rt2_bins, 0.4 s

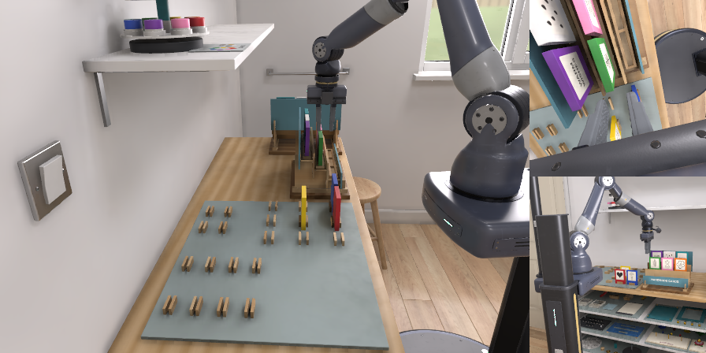R 370 -331 232, 0 0 -100, -99 13 0, 26. Base. Camera 595 812 581, -3 -91 -40, -100 5 -2

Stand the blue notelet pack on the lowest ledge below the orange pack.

0 122 181 92 128 128 128 194 128 128 128
